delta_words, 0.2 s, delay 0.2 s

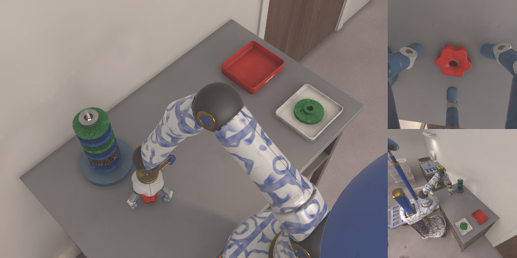R -177 1198 550, -11 99 8, 24 10 -97, 80, tips 0 -48 147, 41 24 146, -41 24 147. Base. Camera 1232, -3 84 54, 100 3 0

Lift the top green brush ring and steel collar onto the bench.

R left 6 up 75 away 6 tipnear 2 cw 13 open 48t500475500i521512500m479512500 B500500500
